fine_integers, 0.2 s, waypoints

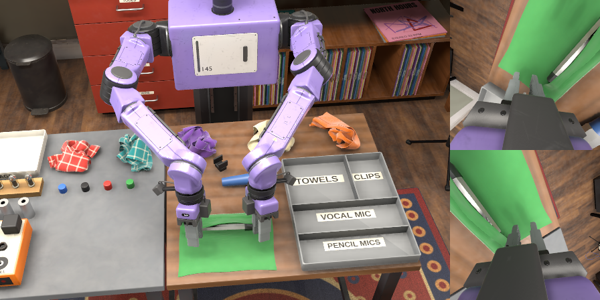R 685 -125 53, 28 2 -96, 92 -29 26, 24. L 684 45 51, 27 -1 -96, -92 -30 -25, 24. Base. Camera 1461 -80 1177, -69 4 -72, 8 100 -2
68510,-12451,5270,23798,17675,3586,2422,68423,4543,5112,-23975,17553,-3451,2428,0,0,0

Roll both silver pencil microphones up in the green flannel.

69191,-12559,5609,25027,15843,4483,2422,69136,4503,5543,-25197,15723,-4286,2428,13,0,0
